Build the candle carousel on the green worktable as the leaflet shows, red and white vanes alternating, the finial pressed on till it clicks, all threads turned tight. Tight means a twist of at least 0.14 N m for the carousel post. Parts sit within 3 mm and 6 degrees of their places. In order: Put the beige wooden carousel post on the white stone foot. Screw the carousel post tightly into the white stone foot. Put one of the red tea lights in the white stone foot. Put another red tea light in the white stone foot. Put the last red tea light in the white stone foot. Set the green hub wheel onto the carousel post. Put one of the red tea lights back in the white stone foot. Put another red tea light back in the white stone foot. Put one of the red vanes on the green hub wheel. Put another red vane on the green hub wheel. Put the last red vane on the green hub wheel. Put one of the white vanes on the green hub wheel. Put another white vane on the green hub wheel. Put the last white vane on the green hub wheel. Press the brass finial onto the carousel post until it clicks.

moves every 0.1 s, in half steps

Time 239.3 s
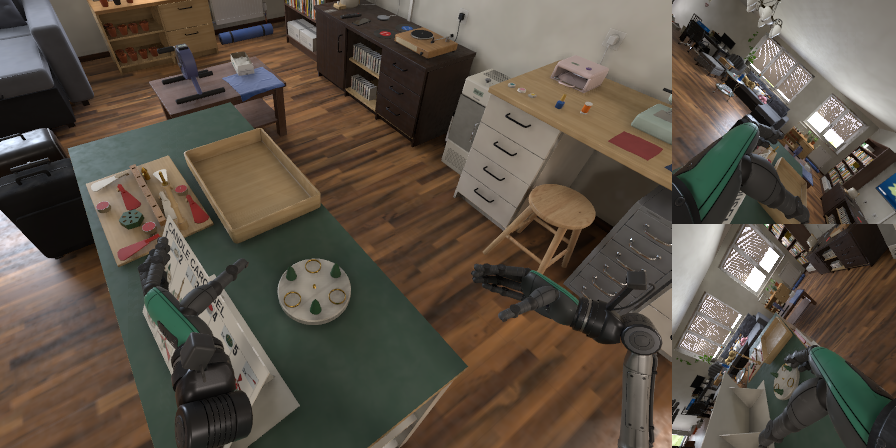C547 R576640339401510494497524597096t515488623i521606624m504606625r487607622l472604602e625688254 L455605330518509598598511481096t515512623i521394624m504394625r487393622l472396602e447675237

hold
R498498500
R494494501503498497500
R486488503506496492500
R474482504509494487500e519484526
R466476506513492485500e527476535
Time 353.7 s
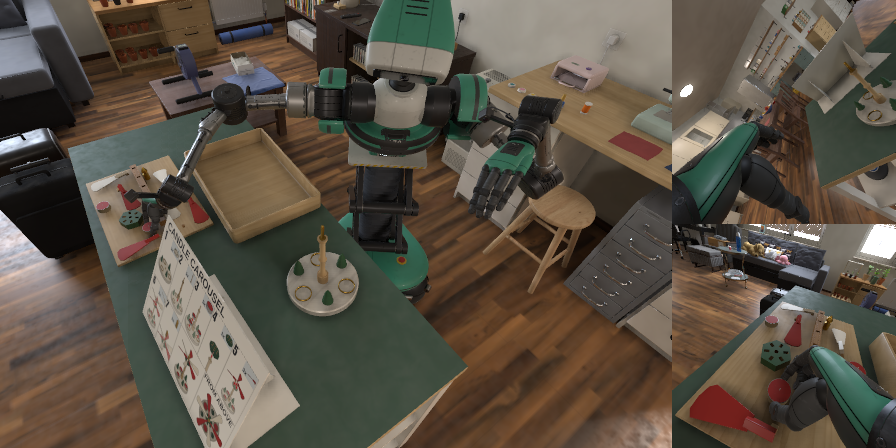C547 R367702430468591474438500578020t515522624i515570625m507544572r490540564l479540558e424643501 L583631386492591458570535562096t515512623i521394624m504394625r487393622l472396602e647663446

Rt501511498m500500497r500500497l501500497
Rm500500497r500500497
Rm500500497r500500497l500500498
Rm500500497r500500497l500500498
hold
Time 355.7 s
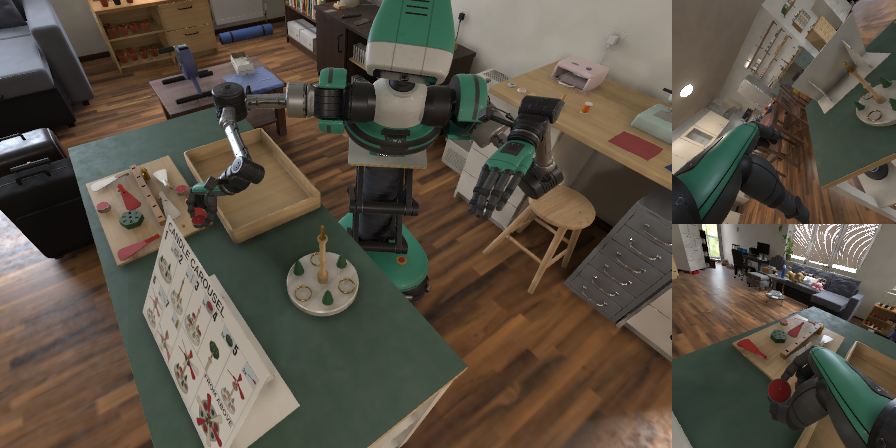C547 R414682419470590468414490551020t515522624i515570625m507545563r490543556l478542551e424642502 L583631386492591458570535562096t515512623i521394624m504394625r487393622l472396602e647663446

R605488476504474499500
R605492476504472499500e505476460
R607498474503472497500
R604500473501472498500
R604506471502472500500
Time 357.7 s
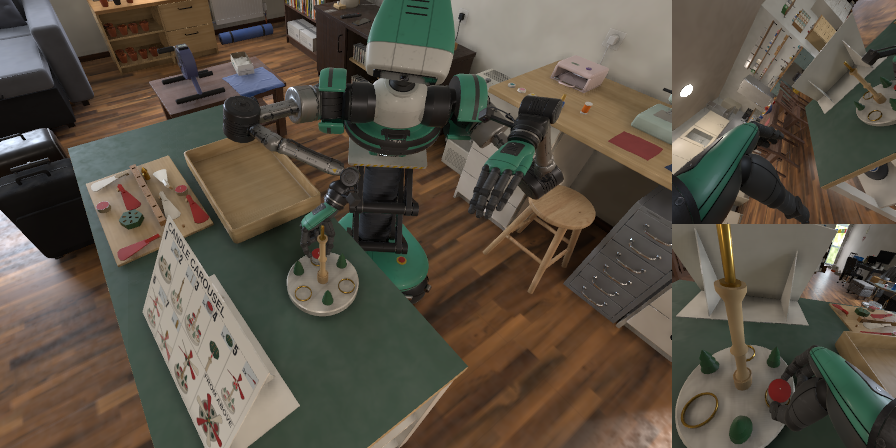C547 R493694401510591460402501478020t515522624i515570625m507545563r490543556l478542551e441632463 L583631386492591458570535562096t515512623i521394624m504394625r487393622l472396602e647663446

hold
R500502500
R498504500
R498504500502500500500
R498506500501500498500
R500508500
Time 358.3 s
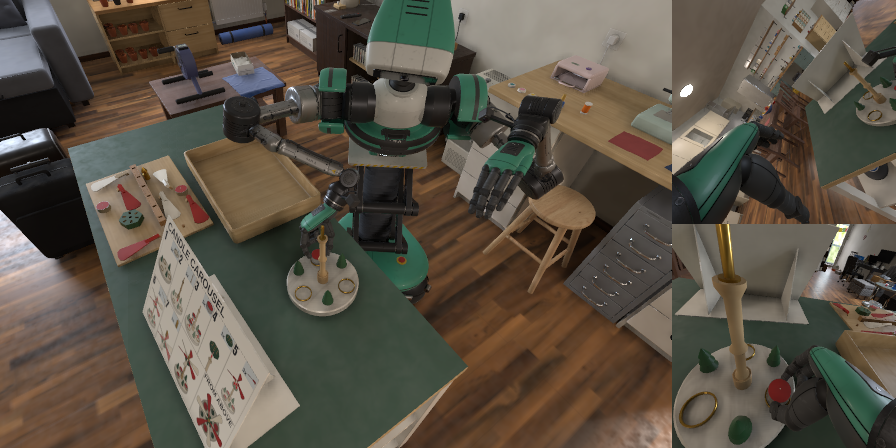C547 R493696401510591460402502478020t515522624i515570625m507545563r490543556l478542551e440632463 L583631386492591458570535562096t515512623i521394624m504394625r487393622l472396602e647663446

R500508502
R500508502
R500510500
R500508500
R500504502
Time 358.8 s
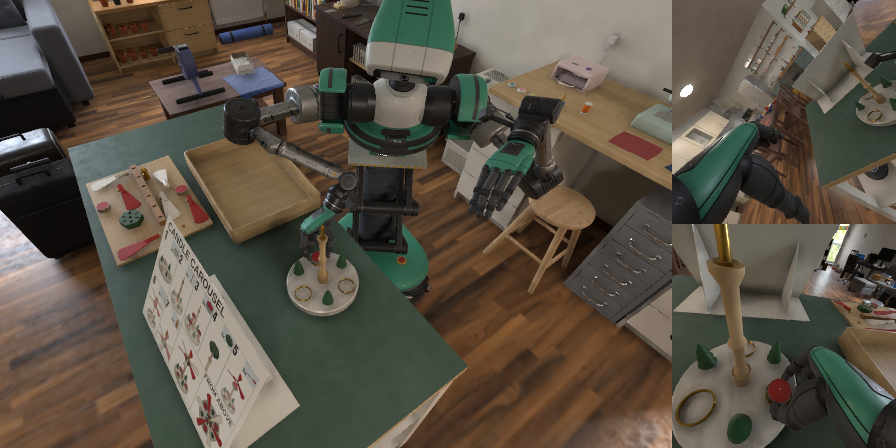C547 R493698401510591460402502479020t515522624i515570625m507545563r490543556l478542551e440633463 L583631386492591458570535562096t515512623i521394624m504394625r487393622l472396602e647663446

R500502502
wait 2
Rt500505499i501495499
Rt499500500i500500501
Rt500499500i500501500
Rt500498500i500501500
Rt500498500i500502499
Rt500497500i500503500
Rt500496500i500506500m500499504r500498503l500499502
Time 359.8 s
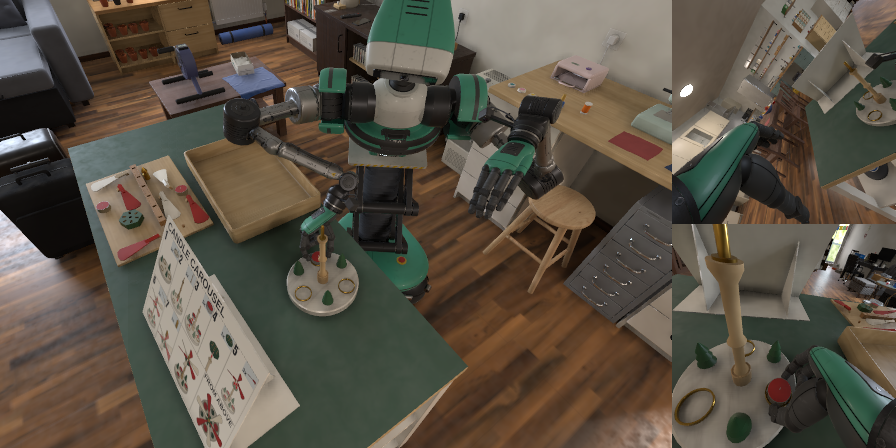C547 R493698402510591460402502479026t515519624i515574625m507545563r490543556l478541552e440634463 L583631386492591458570535562096t515512623i521394624m504394625r487393622l472396602e647663446

Rm500498507r500497504l501497503
Rm500498507r500498506l501498505
Rt500499500m500500506
Rm499501504l500499503
Rm499501503r500500502l500500502
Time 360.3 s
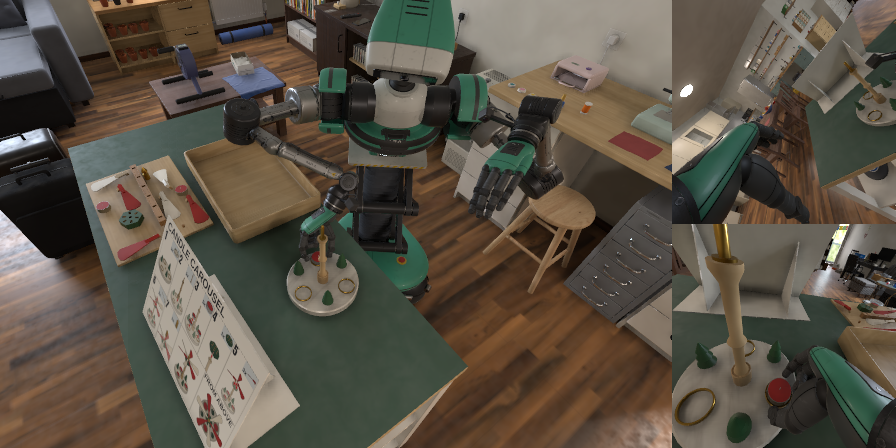C547 R493698402510591460402502479030t515516624i515578625m506543573r490540563l479538557e440634463 L583631386492591458570535562096t515512623i521394624m504394625r487393622l472396602e647663446

Rr500500502
Rm500500501r500500502l500500501
Rr500500502l500500501
R498494500t500498500i500501500
R498486499
R491472496501500504500
R481458490500498508500e498482509
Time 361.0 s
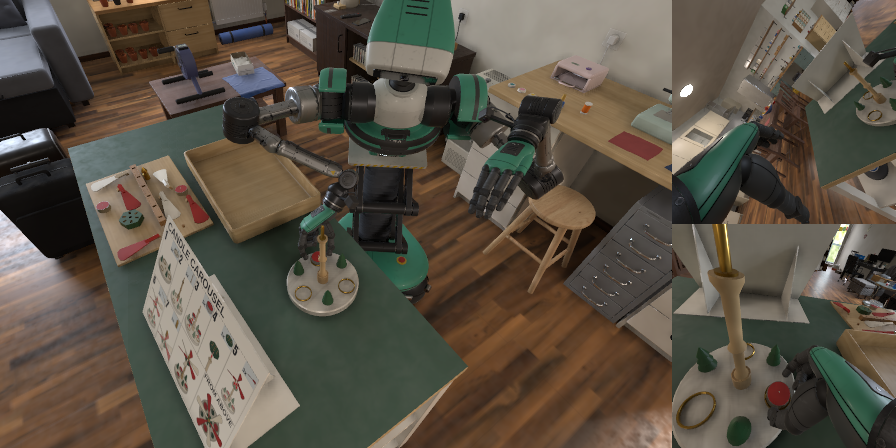C547 R492695401510591461402501478032t515514624i515579625m506543574r490540566l478539559e440633464 L583631386492591458570535562096t515512623i521394624m504394625r487393622l472396602e647663446

R466450486501496514500e492478516
R449450484502494518500e484480527
R430458482503492522500e479490534
R413472482505488528500e470498544
R401484489505486528500e466510556
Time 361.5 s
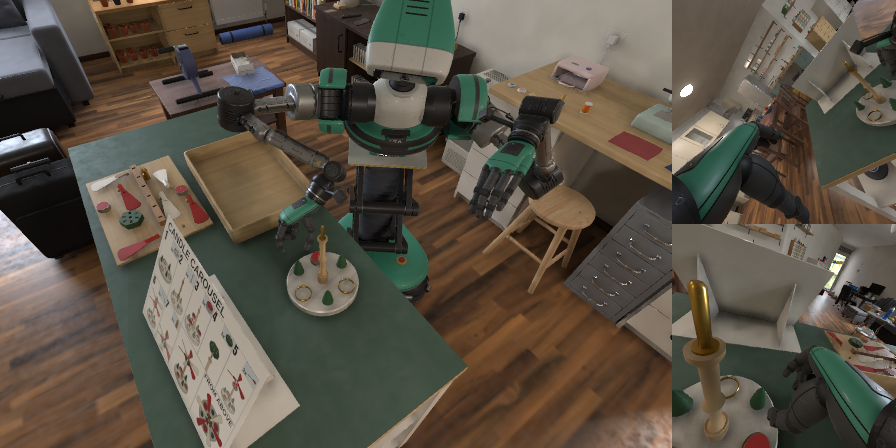C547 R475684396496593463406484471032t515514624i515579625m506543574r490540566l478539559e435629472 L583631386492591458570535562096t515512623i521394624m504394625r487393622l472396602e647663446

R394492497504486524500e461520567
R392496504503488522500e461528577
R392498512505488519500e465536583
R392498520506486515500e469544594
R394498528508486515500
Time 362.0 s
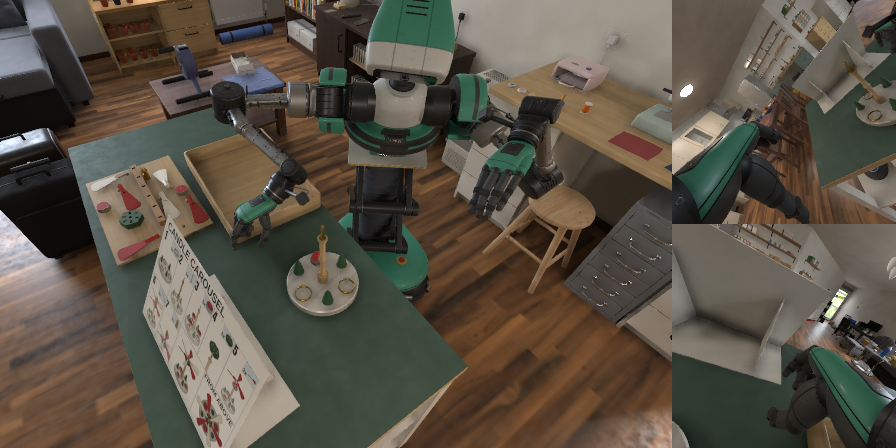C547 R445683398483593466415469458032t515514624i515579625m506543574r490540566l478539559e425637494 L583631386492591458570535562096t515512623i521394624m504394625r487393622l472396602e647663446

R395498536508488515500
R399500543507488513500
R403502550507488511500
R407502558507486511500e516562601
R413504566507486513500
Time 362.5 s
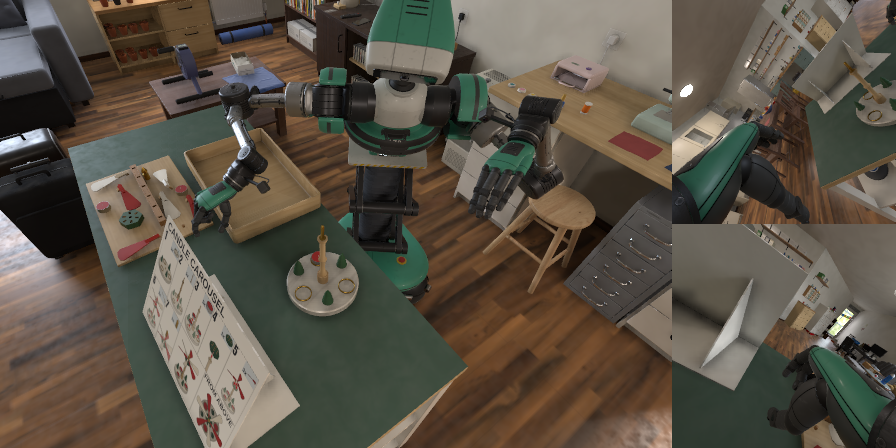C547 R418683411476593470425463445032t515514624i515579625m506543574r490540566l478539559e425652521 L583631386492591458570535562096t515512623i521394624m504394625r487393622l472396602e647663446

R419506573509486512500
R424508578511486510500
R432508584512486505500e543530582
R437508589515484503500e544518578
R440508591516482498500e542504570
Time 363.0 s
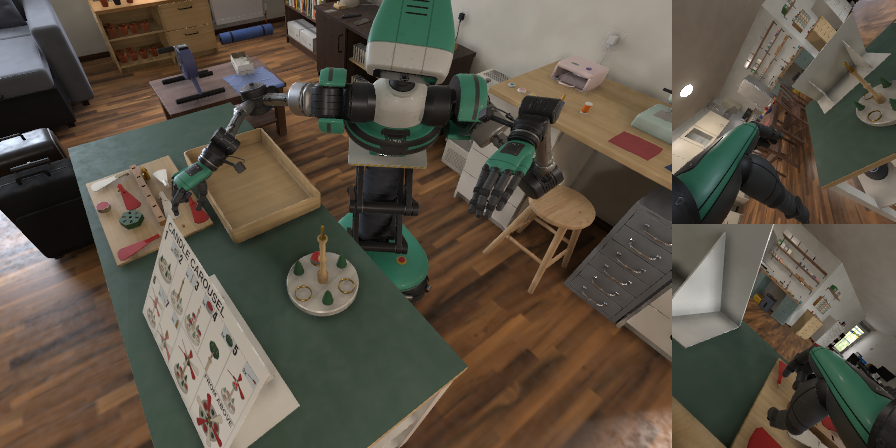C547 R398685433473593477436465431032t515514624i515579625m506543574r490540566l478539559e435661545 L583631386492591458570535562096t515512623i521394624m504394625r487393622l472396602e647663446

R439510589519480493500e534494556
R436510585520478489500e522482540
R436510583521476487500e510480524
R442510582523476484500e502486510
R456510574519476483500e498490500 Le500496502
